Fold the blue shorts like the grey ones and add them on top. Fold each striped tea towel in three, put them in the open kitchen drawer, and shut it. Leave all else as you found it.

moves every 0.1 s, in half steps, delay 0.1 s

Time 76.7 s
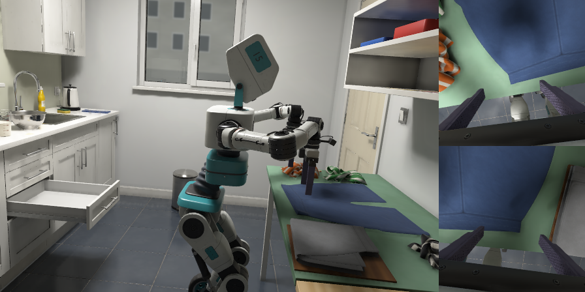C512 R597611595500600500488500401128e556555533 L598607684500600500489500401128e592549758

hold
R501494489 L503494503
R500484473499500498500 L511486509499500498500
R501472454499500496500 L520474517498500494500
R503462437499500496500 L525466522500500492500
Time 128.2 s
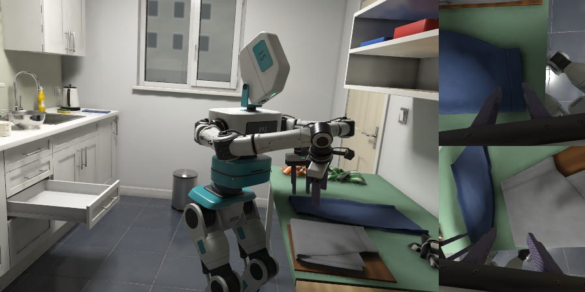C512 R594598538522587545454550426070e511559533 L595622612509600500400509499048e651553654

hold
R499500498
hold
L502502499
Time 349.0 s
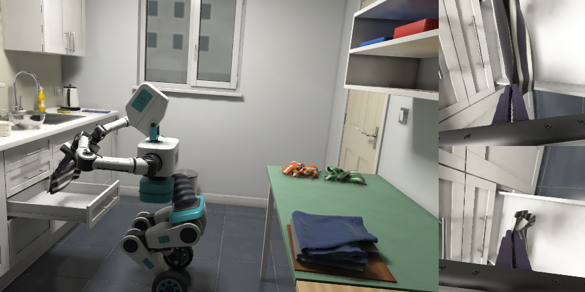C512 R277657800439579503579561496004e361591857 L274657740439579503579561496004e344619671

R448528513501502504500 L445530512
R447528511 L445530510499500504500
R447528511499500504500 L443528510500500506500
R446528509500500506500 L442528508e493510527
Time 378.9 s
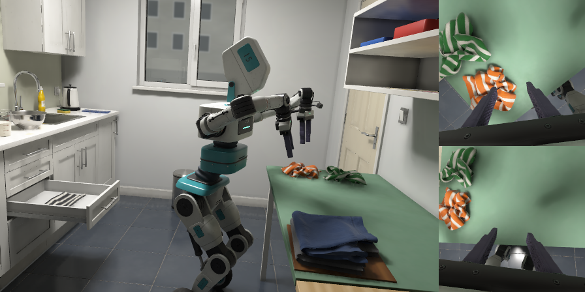C512 R595587663530593523483529406069e536531587 L624586730510599496446502416068e601545804

L500500500 B500500574
R500500500 B500500570
B500500564
B500500556
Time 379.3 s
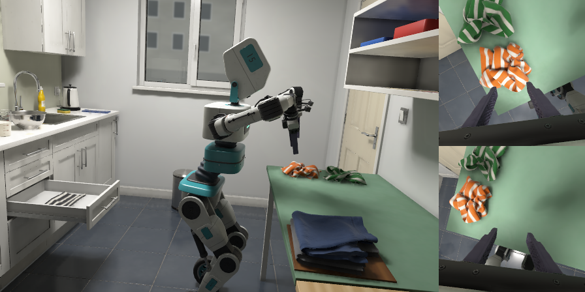C512 R603587684524593529504529404069e561531596 L617586755510599498466501406068e578545822

B500500547
B500500536
R499500498 L501500498 B500500524
B500500512
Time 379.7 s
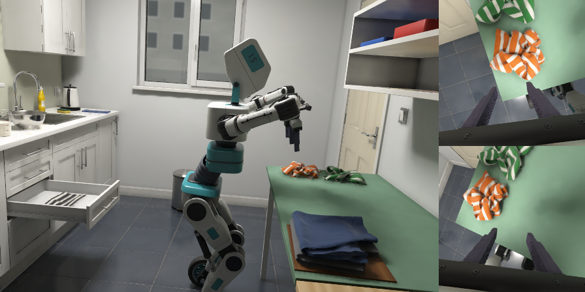C512 R605587697520593532517529406069e573531603 L609586769511599499479501402068e564545830

L501500498
R499500498
hold
hold
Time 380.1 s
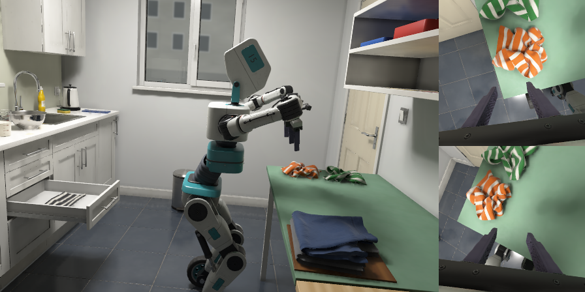C512 R605587698520593532518529406069e574531603 L609586770511599499480502402068e564545830

L506510507494498500500
L515522515485494500503
L522532525479490500500
L527538528475488501504
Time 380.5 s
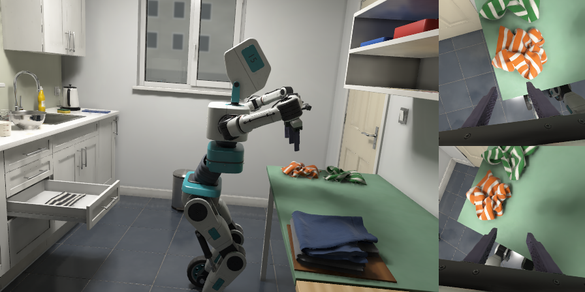C512 R605587698520593532518529406069e574531603 L611589772511599493483495402068e559549834

L529542529471488502500
L529542529471488500505
L529542529473488500500
L529540529473488500500
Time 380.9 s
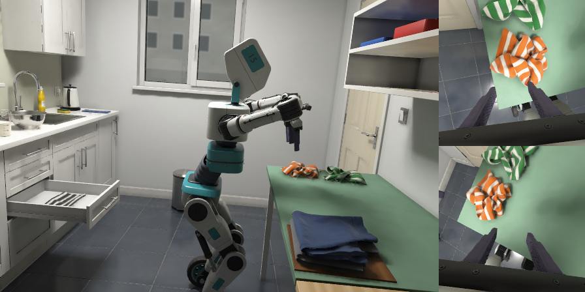C512 R605587698520593532518529406069e574531603 L617598779511596473492474404073e550556839

L530540531473488500500
L530540531473488500503
L530540531473488500500
L529542527471486500500
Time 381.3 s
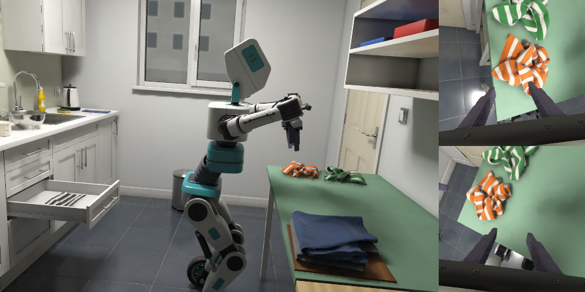C512 R605587698520593532518529406069e574531603 L624607785514588455500454411076e544560841

L523548514471488502500
L516556499471490502500
L512558492471490502500
L510560493471490502503
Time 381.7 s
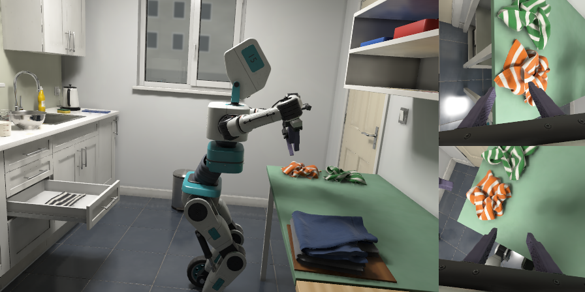C512 R605587698520593532518529406069e574531603 L628618787518576438508436424076e542564842

L510560493471492502500
L512558492473492501500
L510548493478492502500
L507534494482494501500e511510495
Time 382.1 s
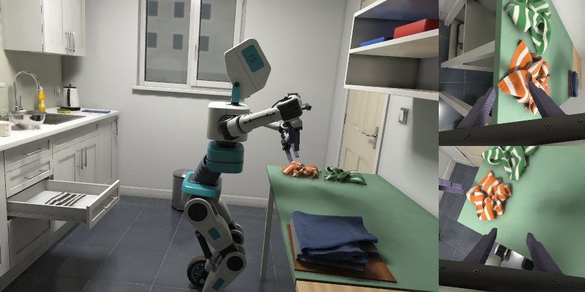C512 R605587698520593532518529406069e574531603 L631631786521562424514422440079e545569841

L503518497e510502497
Le504502499
hold
hold
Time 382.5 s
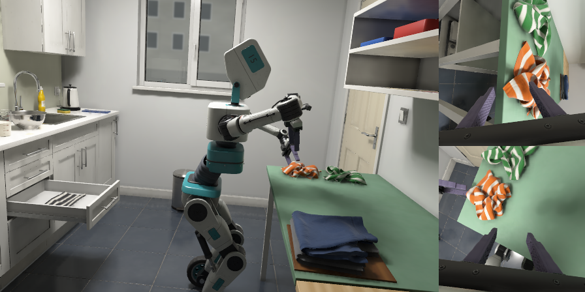C512 R605587698520593532518529406069e574531603 L631634785522557421515418445079e546570840

L498512501
L498524499
L500530500
L500530500
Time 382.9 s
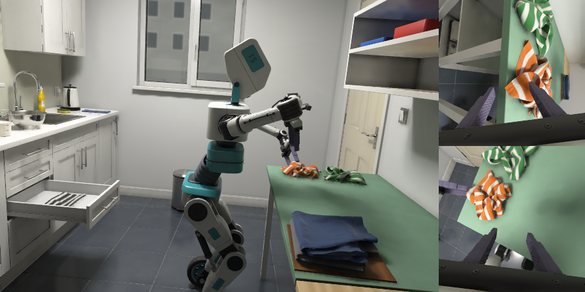C512 R605587698520593532518529406069e574531603 L631637785522557421515418445079e546571840

L500528500
L500528500
L498528501
L499526502
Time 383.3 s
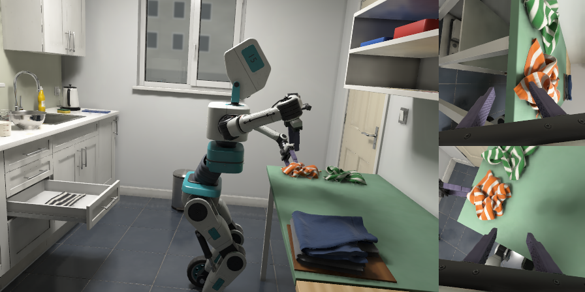C512 R605587698520593532518529406069e574531603 L631644785522557421515418445079e548574839

L501516502
L500506500
L498504501501500502500
hold
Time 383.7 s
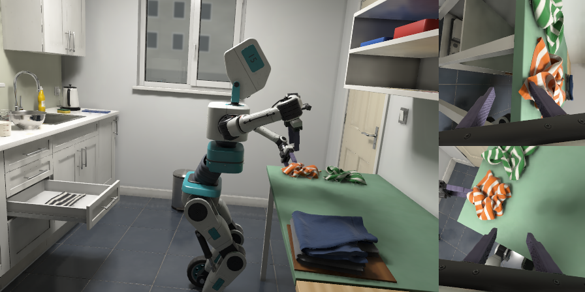C512 R605587698520593532518529406069e574531603 L631646785522557421515418445080e549575838

hold
L500504506
L498504515
L499504519
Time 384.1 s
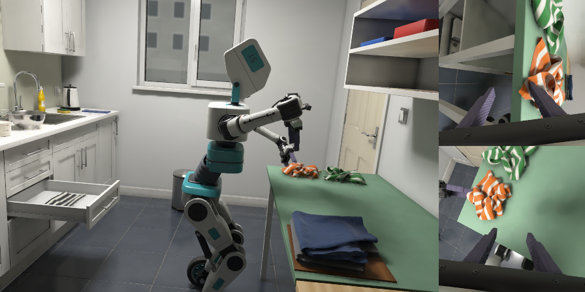C512 R605587698520593532518529406069e574531603 L631646786522557421515418445080e549575838

L500504521
L500504521
L498504521
L498504521
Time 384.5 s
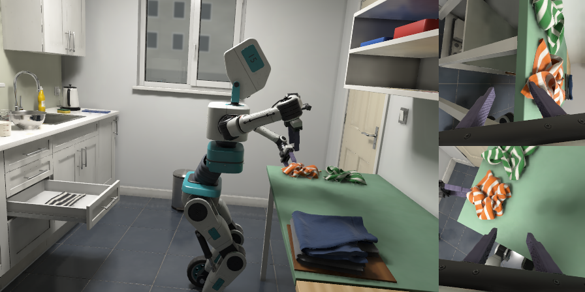C512 R605587698520593532518529406069e574531603 L631646790522557421515418445080e549575838

L498504521
hold
hold
hold
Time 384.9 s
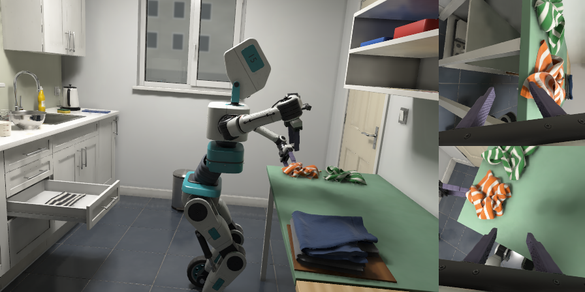C512 R605587698520593532518529406069e574531603 L631646792522557421515418445080e549575838

L501502504502502499488
L501500502502506499480
L500498500502508501500
L501496498501508502472
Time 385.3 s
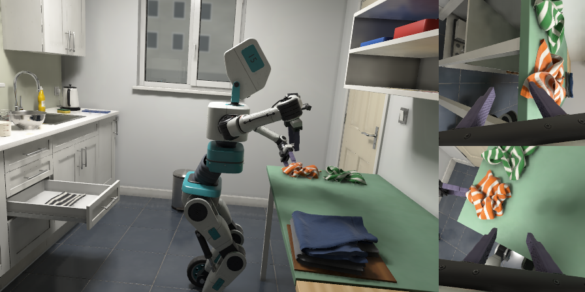C512 R605587698520593532518529406069e574531603 L631646792519557420513418444079e550576838

L501492496500508500500
L499504504504508501484
L499506504502508501500
L498508507505508503490
